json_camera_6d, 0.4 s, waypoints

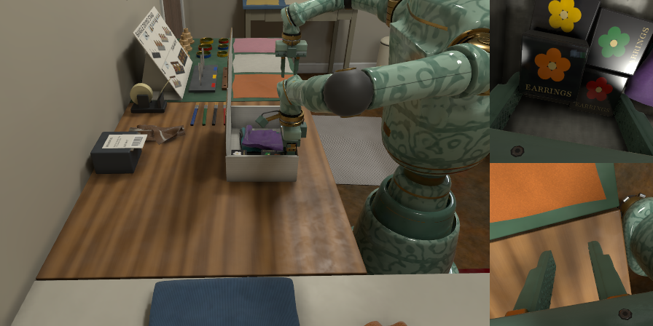R 167 -336 1426, 0 82 58, 100 1 -1, 35. L 127 -14 1113, 1 83 56, 0 -56 83, 89. Base. Camera 648, 0 -82 -57
{"right": {"position": [0.167, -0.336, 1.426], "rotation": [0.015, -0.576, 0.817, 1.000, 0.008, -0.014], "gripper": 0.035}, "left": {"position": [0.127, -0.014, 1.113], "rotation": [-1.000, 0.004, 0.003, 0.000, -0.564, 0.826], "gripper": 0.089}, "base": [0.000, 0.000, 0.000]}

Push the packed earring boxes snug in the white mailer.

{"right": {"position": [0.167, -0.336, 1.426], "rotation": [0.016, -0.576, 0.817, 1.000, 0.008, -0.014], "gripper": 0.035}, "left": {"position": [0.112, -0.012, 1.110], "rotation": [-1.000, 0.005, 0.002, -0.001, -0.563, 0.826], "gripper": 0.087}, "base": [0.000, 0.000, 0.000]}
